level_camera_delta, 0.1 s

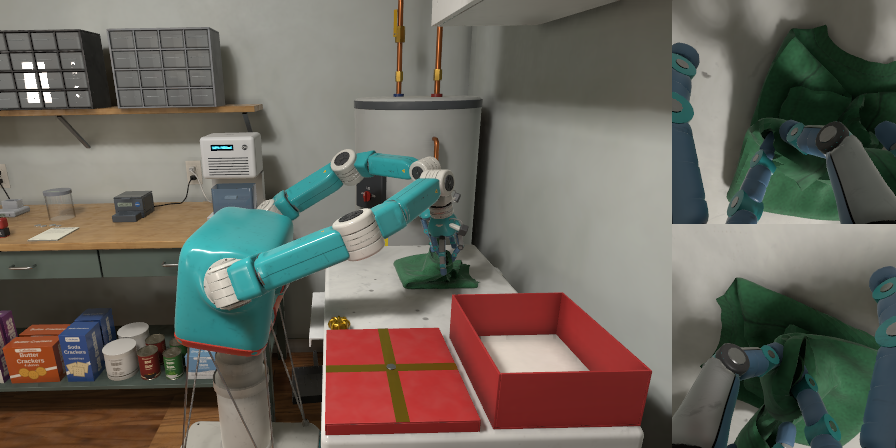R 297 442 1125, 21 98 6, -89 17 42, 0, tips 0 -7 122, 76 0 122, 0 7 125, -75 0 122. L 299 438 1261, 22 97 -5, 89 -22 -40, 0, tips 0 5 122, 75 0 122, 0 -7 125, -75 0 122. Base. Camera 529, 0 29 96, 100 2 0

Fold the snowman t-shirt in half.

R507511500500500498499t500534467i500500500m500455439r500500500 L507512500500500499500t500466466i500500500m500545439r500500500 B500500500
